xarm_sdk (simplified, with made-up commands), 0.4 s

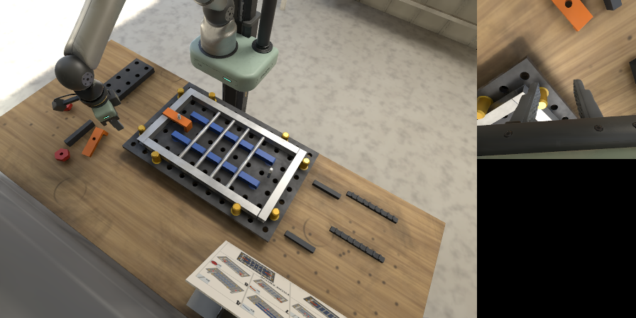R 584 3 118, -17 -4 -99, -44 -89 11, 44. Base. Camera 829 557 807, -44 -22 -87, -55 83 7
arm.set_servo_cartesian([584.1, 3.3, 118.4, 173.7, 7.7, -27.4])
arm.set_gripper_position(339)
base.move(0.0, 0.0, 0.0)

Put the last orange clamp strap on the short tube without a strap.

arm.set_servo_cartesian([625.7, -33.2, 113.5, 175.2, 11.3, -10.1])
base.move(0.0, 0.1, 0.0)
